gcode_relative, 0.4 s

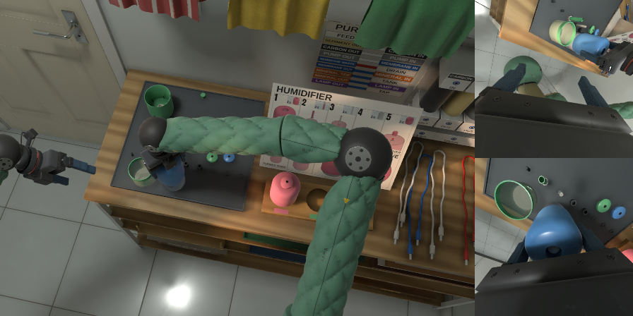R 648 45 133, 0 0 -100, 50 -87 0, 83. L 605 278 217, -1 -58 -82, 0 -82 58, 104. Base. Camera 147 -117 1330, 39 -3 -92, -8 -100 0

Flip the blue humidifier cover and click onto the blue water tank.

T1 G91 G1 X0.2 Y0.1 Z-31.0 A0.0 B0.0 C0.0 S73.4
T2 G91 G1 X-0.1 Y-0.5 Z0.2
